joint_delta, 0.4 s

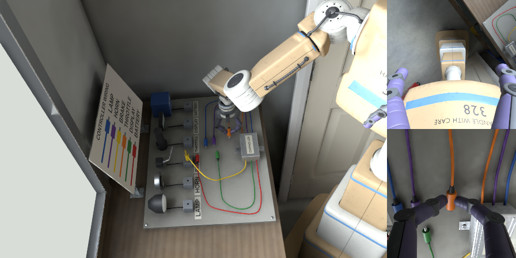R joints 60 23 129 84 62 -25 33, 138 -556 902, 0 2 -100, -60 80 2, 8, tips 0 -13 144, 0 11 144. L joints 161 -12 -117 82 -48 74 -75, 284 -3 1446, 0 0 -100, 0 -100 0, 126, tips 0 75 146, 0 -74 147. Torso joints 737. Base. Camera 851 -1 2090, -42 -45 -79, -63 77 -10

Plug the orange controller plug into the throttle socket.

R581304379608392671601492t500515493i500479490 L500500503501499499502500 B500500500
